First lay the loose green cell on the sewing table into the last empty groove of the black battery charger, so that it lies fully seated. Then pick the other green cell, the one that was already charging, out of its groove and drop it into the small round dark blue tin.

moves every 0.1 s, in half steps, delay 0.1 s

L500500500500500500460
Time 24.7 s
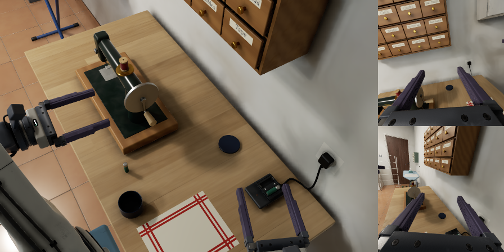C553 R541651328489507599599499511080e527581240 L457648375586507550549509413080e429581316

L497516504500500500460
L493544508498498501468
L490578515497498502500
L485604518495496503500
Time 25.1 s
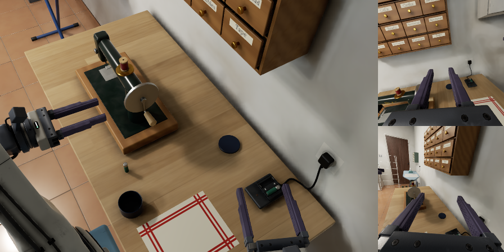C553 R541651328489507599599499511080e527581240 L456653376586507550550509414036e427583319

L483620519493496504500
L481628520492496502500
L479628519493496504500
L478630517493496504500
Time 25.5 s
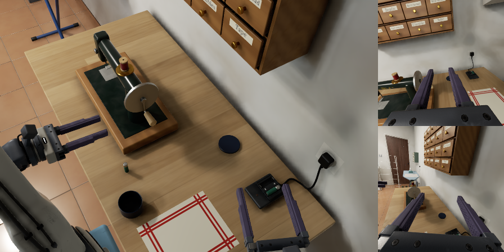C553 R541651328489507599599499511080e527581240 L453674379585510552551506414036e415595331

L476628514493494504500
L475628512493494504500
L473628508493494504500
L471628505493494504500
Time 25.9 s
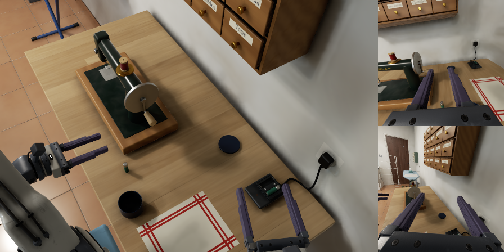C553 R541651328489507599599499511080e527581240 L448697382583514554554504416036e403613341

L466628501493494504500
L464626497493494504500
L467624498493494504500
L476622502495494503500
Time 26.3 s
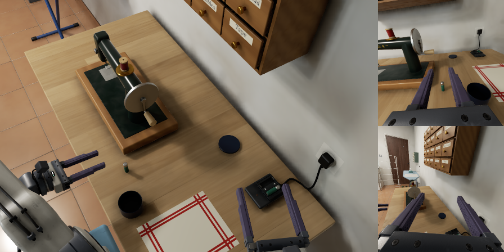C553 R541651328489507599599499511080e527581240 L442721382581517556556501417036e394633344

L493612513496494505500
L516600525
L535576533497496504500
L542556534498498501500
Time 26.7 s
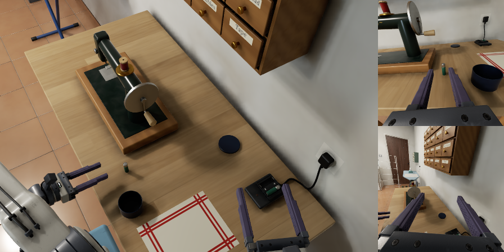C553 R541651328489507599599499511080e527581240 L441738384580520557558501419036e392652346

L533532525
hold
hold
hold
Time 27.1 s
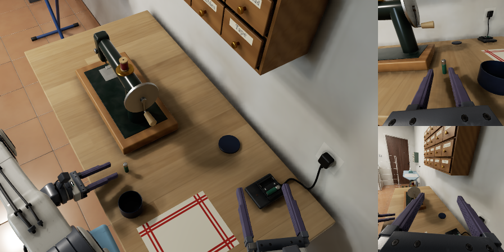C553 R541651328489507599599499511080e527581240 L447746389579521558559500419036e397659352

L516502505
L530504508
L542506513
L541506516498498501500
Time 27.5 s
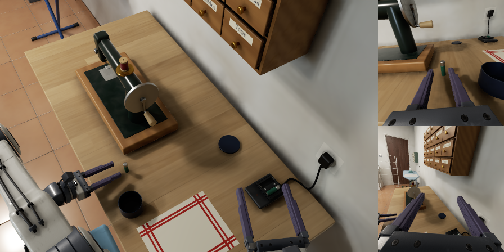C553 R541651328489507599599499511080e527581240 L450746390579521558559500419036e399660353

L535506517
L527506515
L515504510
hold
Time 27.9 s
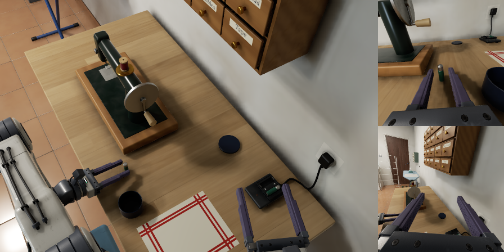C553 R541651328489507599599499511080e527581240 L457748393578521558560500420036e404660358

hold
hold
L500498500500500500464
hold
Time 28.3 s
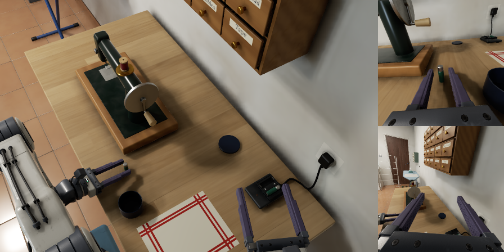C553 R541651328489507599599499511080e527581240 L457748393578521558560500420036e405661358

hold
hold
hold
hold
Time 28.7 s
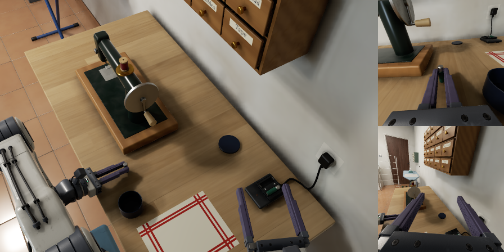C553 R541651328489507599599499511080e527581240 L457747393578521558560500420013e405660358

L502476499497500504500
L509452500493502508500
L532434500486504517500
L562436500479508523500
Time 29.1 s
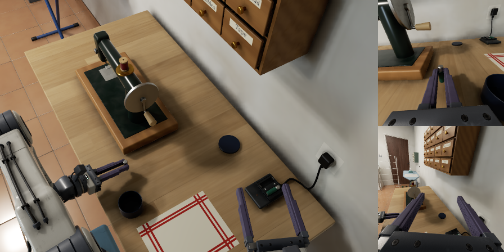C553 R541651328489507599599499511080e527581240 L458742393578526557559500420013e406655359

R500500500 L592456501474510528500
L610478500474514528500
L621494499474514528500
L621498499473514526500
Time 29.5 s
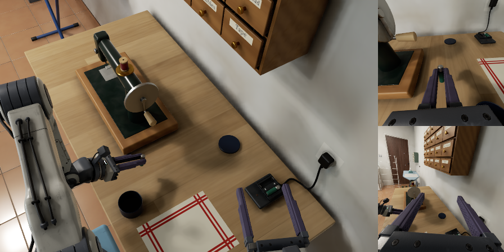C553 R541651328489507599599499511080e527581240 L474735393575546547554497416013e422634365

L623498498472514527500
L621498499473514529500
L623498498474512528500
L622496496476512527500
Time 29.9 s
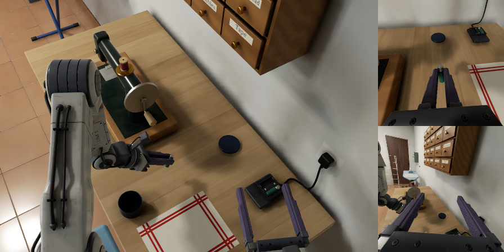C553 R541651328489507599599499511080e527581240 L494735393570564533548492413013e449621367

L620496493478510526500
L619496491478510526500
L619496488480508525500
L621496487481506524500
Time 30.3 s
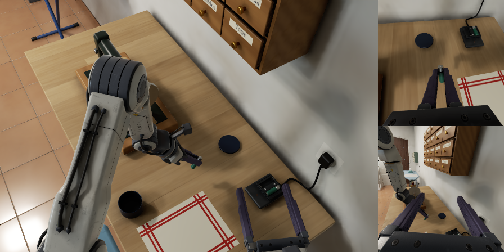C553 R541651328489507599599499511080e527581240 L515735392560578518544487411013e472614361

L619494484485504522500
L619494479489504522500
L616494474491502521500
L616496470493500520500
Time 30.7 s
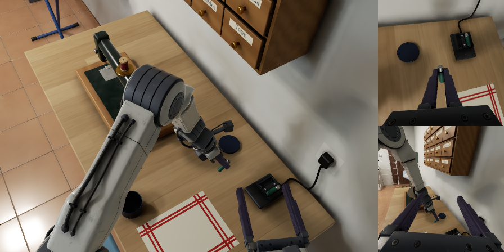C553 R541651328489507599599499511080e527581240 L540734388546588507542485411013e489614354

L615496468496498518500
L612498467496498518500
L606510473495498519500
L590524481492498523500
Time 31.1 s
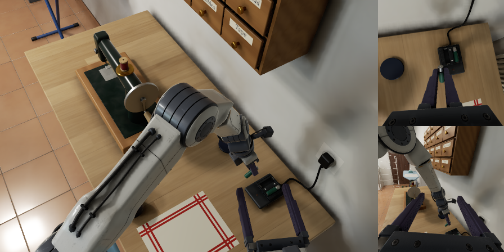C553 R541651328489507599599499511080e527581240 L558734383537593504544487411013e503617346

L566538495489498522500
L540540503490498519500
L517530506493498513500
hold
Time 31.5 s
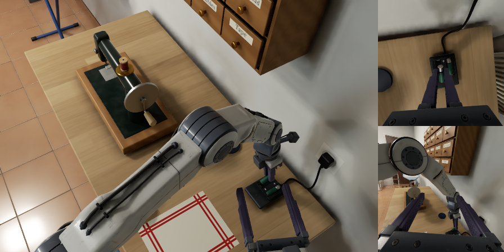C553 R541651328489507599599499511080e527581240 L571739381524597499546488412013e513631344

hold
L500500500
hold
L500500500500500500508
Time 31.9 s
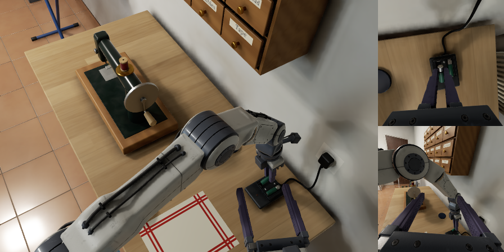C553 R541651328489507599599499511080e527581240 L572741381521598498547488412013e515634344

L501508502498498501500
L502514503
L502518503
L501518502
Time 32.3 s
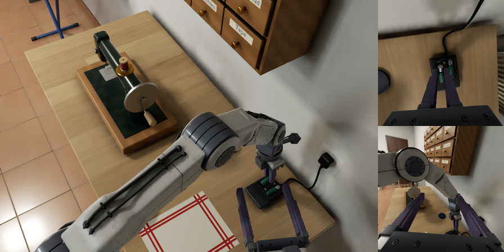C553 R541651328489507599599499511080e527581240 L572743382521598497547488413013e515636345

L497516499
L496514497
L497512499
L499510498
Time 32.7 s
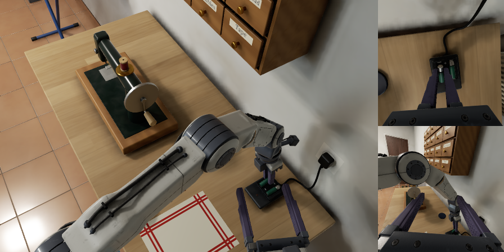C553 R541651328489507599599499511080e527581240 L572745382521598498547488413013e515638345

L500510500
L499510498
hold
L499504498
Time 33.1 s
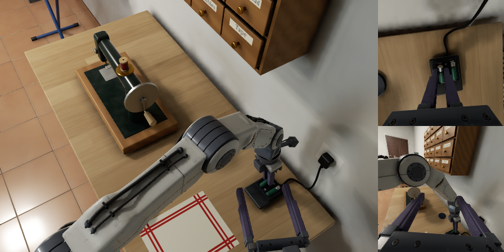C553 R541651328489507599599499511080e527581240 L572747382521598498547488413013e515639345

hold
hold
hold
L500500500500500500510
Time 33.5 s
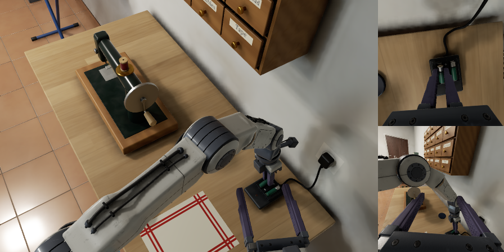C553 R541651328489507599599499511080e527581240 L572747382521598498547488413013e515640345

L500500500500500500507
hold
hold
hold
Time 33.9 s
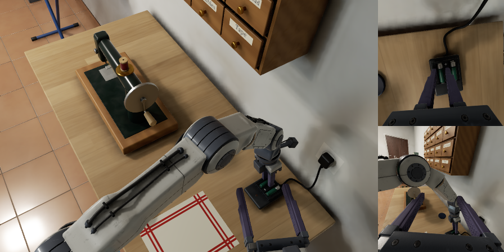C553 R541651328489507599599499511080e527581240 L572748381521598497547488413020e515640345

hold
L501480497501500497500
L503464494503502494500
L506460483510502485500
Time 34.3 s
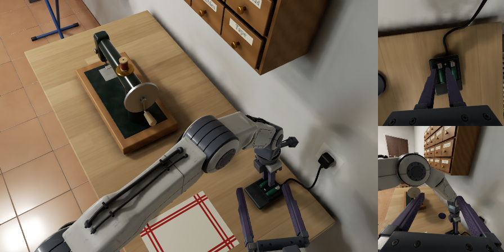C553 R541651328489507599599499511080e527581240 L572746381522598498547487413020e515639345

L509474472515504478500
L514488467519502473500
L516496471523498476500
L513510482521496484500
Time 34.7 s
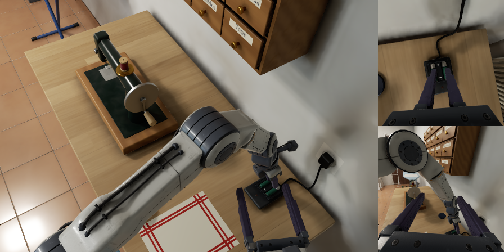C553 R541651328489507599599499511080e527581240 L575741377535593506544489411020e514628342

L509520491514496492500
L504520495507496496500
hold
hold
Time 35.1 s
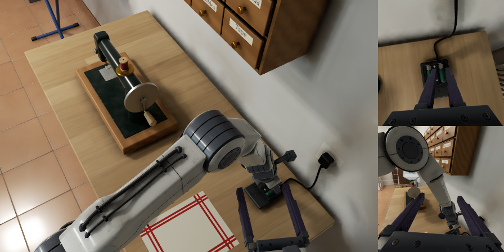C553 R541651328489507599599499511080e527581240 L576744375540590515546494411020e516627339

hold
L501500502
hold
hold
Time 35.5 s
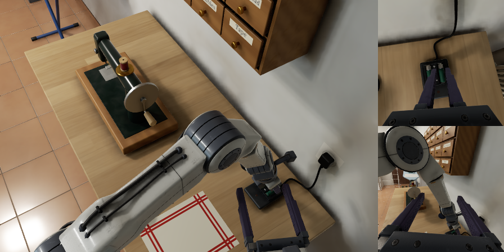C553 R541651328489507599599499511080e527581240 L576744375540590515546494412020e516627339

L502510499
L503518498501502502500
L503524498
L502520499
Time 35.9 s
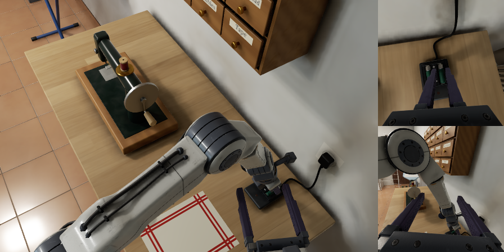C553 R541651328489507599599499511080e527581240 L576746374540591515546495411020e517629339

hold
L500504500
hold
hold
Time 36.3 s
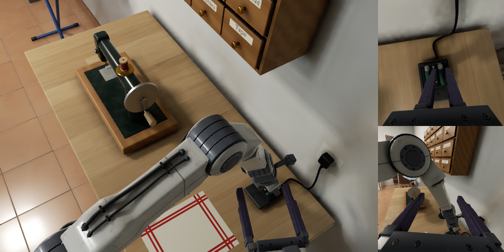C553 R541651328489507599599499511080e527581240 L577748374540591515545495411020e517631339

hold
L500502500500500500496
hold
L500502500500500500496
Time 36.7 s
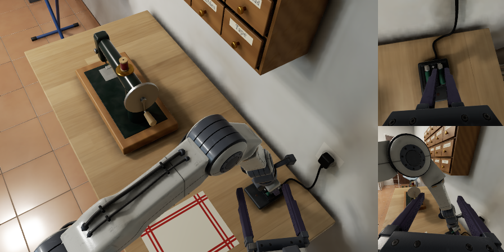C553 R541651328489507599599499511080e527581240 L577748374540591515545495411016e517631339

hold
L500502500500500500496
hold
hold
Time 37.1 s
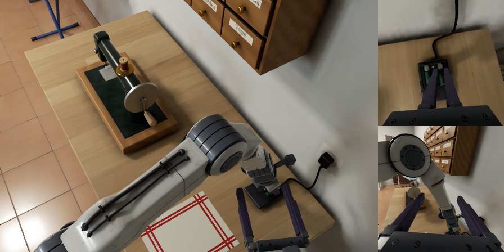C553 R541651328489507599599499511080e527581240 L577748374540591515545495411013e517631339

hold
L497476499
L493450499500502500500
L467434498498510501500
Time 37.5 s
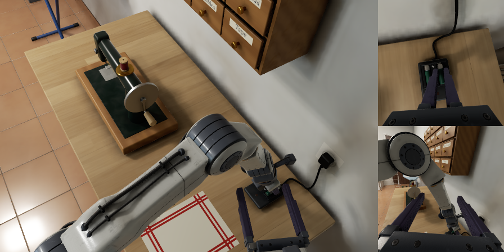C553 R541651328489507599599499511080e527581240 L576746374540591515545495411013e517630339

L434442496495520503500
L402464493493530504500
L385484491493538504500
L375500490492540502500
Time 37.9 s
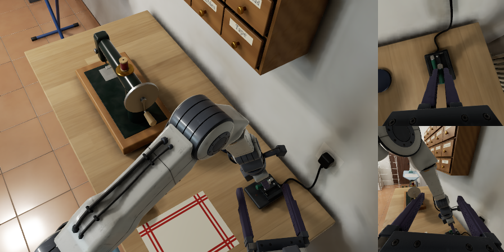C553 R541651328489507599599499511080e527581240 L564737374540591508534493406013e510619341

L372504489492542502500
L371502487493540499500
L373498486495538496500
L374498484496536493500
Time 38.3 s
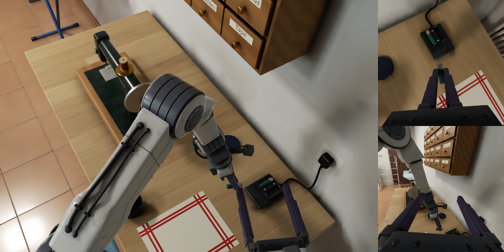C553 R541651328489507599599499511080e527581240 L544737372540592495512490401013e498614348

L376494483499536489500
L375494481499534487500
L376492480501534486500
L376490480500532484500
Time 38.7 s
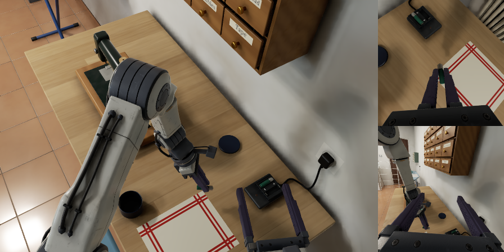C553 R541651328489507599599499511080e527581240 L522736370543589485490488401013e483611355

L378486479501532481500
L378486479500530479500
L377486477502530478500
L377486477502530478500
